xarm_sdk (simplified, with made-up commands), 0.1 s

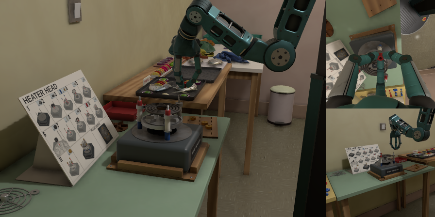R 365 -226 232, 0 0 -100, -12 99 0, 10, tips 0 -14 152, 12 7 151, -11 6 152. Base. Camera 908 832 517, -39 -87 -30, -91 40 1
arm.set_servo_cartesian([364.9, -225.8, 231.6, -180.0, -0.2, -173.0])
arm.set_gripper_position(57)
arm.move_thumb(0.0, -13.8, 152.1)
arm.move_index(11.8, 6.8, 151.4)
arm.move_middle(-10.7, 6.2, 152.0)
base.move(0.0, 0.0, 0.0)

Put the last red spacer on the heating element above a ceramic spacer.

arm.set_servo_cartesian([385.2, -213.3, 234.4, -180.2, -0.1, -173.0])
arm.set_gripper_position(0)
arm.move_thumb(0.0, -5.2, 147.7)
arm.move_index(4.7, 1.8, 147.4)
arm.move_middle(-2.6, 0.1, 147.0)
base.move(0.1, 0.0, 0.0)
